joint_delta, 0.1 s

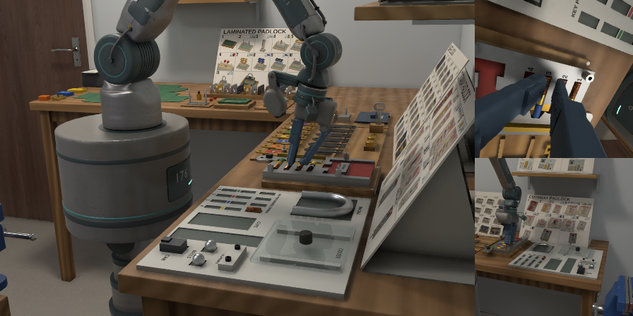R joints 7 34 113 -2 47 -96, 473 -57 57, -23 0 -97, -97 -1 23, 12. Torso joints 210. Base. Camera 748 -1232 423, -32 90 -29, 95 32 -3

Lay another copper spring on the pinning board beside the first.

R502507500500493500500 B500500500
